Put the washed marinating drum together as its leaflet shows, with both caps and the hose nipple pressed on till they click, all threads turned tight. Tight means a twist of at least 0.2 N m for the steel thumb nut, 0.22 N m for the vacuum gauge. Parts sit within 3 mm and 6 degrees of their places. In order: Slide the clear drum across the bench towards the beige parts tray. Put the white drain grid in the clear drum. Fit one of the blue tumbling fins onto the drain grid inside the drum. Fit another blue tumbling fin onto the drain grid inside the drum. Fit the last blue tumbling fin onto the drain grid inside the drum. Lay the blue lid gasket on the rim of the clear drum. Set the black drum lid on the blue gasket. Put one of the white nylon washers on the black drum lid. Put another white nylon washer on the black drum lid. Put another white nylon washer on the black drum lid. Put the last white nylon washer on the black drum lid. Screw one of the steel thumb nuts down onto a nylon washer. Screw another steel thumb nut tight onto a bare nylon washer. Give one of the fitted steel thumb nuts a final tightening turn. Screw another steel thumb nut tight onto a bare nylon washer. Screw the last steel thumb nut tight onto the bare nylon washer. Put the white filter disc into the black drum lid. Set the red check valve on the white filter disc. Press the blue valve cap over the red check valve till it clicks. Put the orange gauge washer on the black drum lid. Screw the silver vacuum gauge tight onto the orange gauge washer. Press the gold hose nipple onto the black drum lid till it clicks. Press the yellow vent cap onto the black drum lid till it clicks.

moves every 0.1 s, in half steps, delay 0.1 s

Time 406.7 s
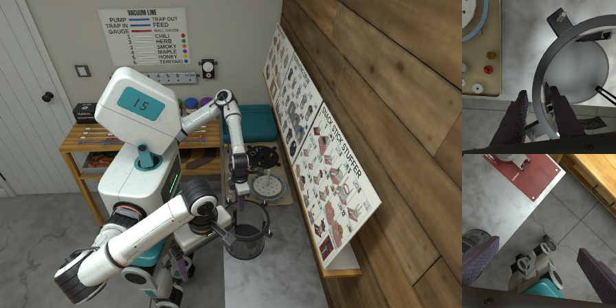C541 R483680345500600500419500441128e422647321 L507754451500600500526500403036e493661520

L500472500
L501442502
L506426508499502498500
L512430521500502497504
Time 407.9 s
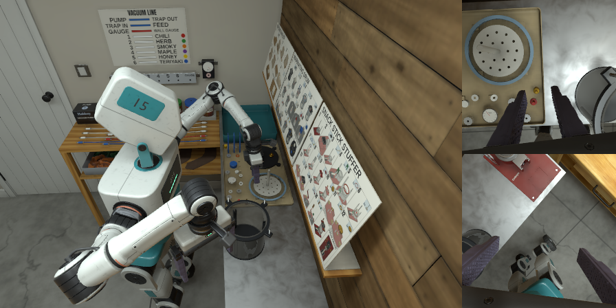C541 R483680345500600500419500441128e421647321 L529740483511599500514499401040e482663544

L557524585503508490500e479530539
L555524581503508490500e480526534
L550524575501506492500
L543520565501506492500
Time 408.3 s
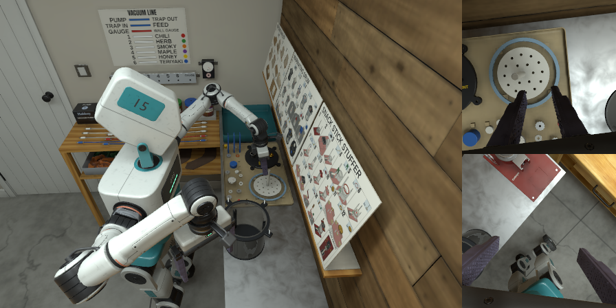C541 R483680345500600500419500441128e421648321 L541746501517599501508499400040e477670553

L532514549
L521508529502502496500e498522511
L512504514e500518507
L503502505
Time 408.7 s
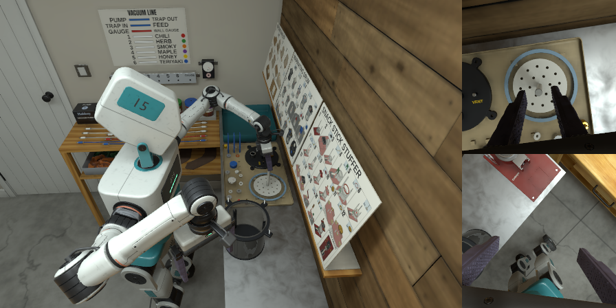C541 R483680345500600500419500441128e421648321 L547749510520598501505500400040e475675557

hold
hold
L502520499
L502542499
L500548497
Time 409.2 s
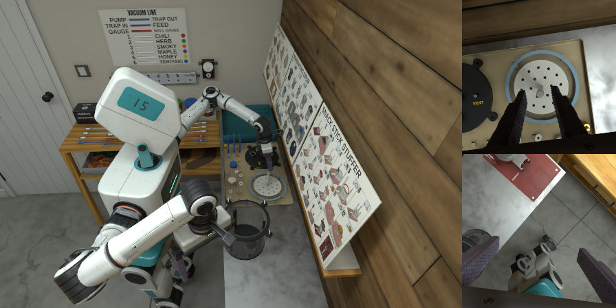C541 R483680345500600500419500441128e421648321 L547750510521598501506500400040e476676557

L500544500
L500538500
L500530500
L500516500
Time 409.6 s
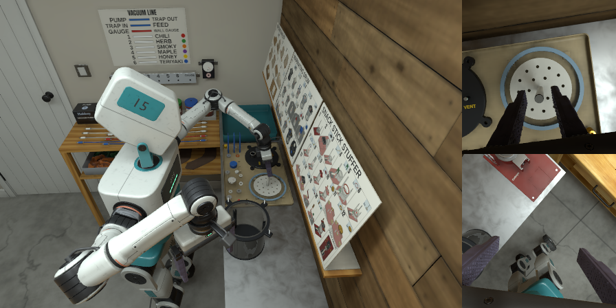C541 R483680345500600500419500441128e421648321 L548760510521598501506500400040e477680557

hold
hold
L500500500500500500460
hold
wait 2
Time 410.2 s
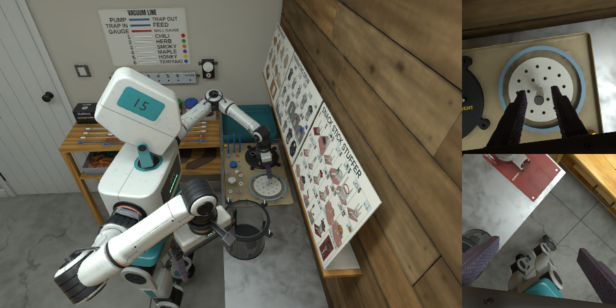C541 R483680345500600500419500441128e421648321 L547763510521598501506500400040e478680557

hold
hold
hold
hold
L500468500
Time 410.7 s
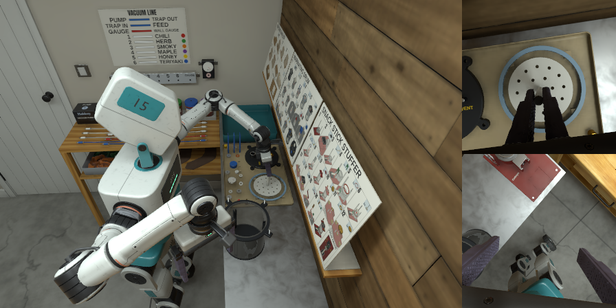C541 R483680345500600500419500441128e421648321 L547763510521598501506500400013e478680557

L499436498
L491420487e490472500
L482418474500502500500e493464493
L468422454
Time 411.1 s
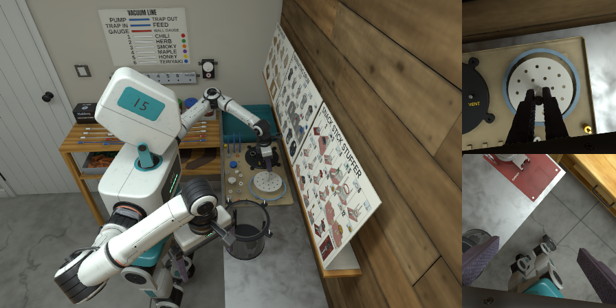C541 R483680345500600500419500441128e421648321 L547751509521598501506500400013e476677557

L456428438
L450432430500502500500
L451434427
L451434427
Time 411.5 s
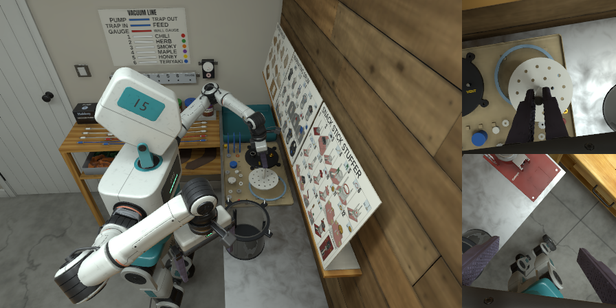C541 R483680345500600500419500441128e422648321 L538735497521598501504500400013e476669554

L449436428e506452464
L451436427500502500500e504448458
L451438424e507452454
L454444417498502501500e510454444
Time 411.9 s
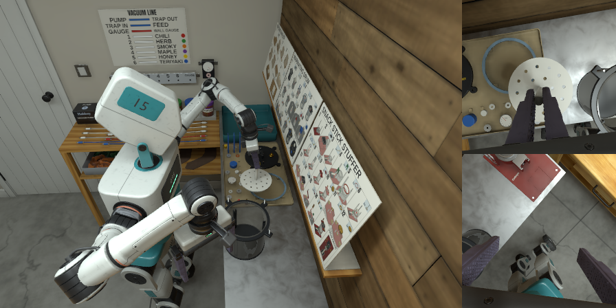C541 R483680345500600500419500441128e422648321 L527720481521598501503500400013e477659546

L458452412498502501500e509454437
L462462407500504500500e514458429
L467472401e515464421
L475488395498502501500e518472414
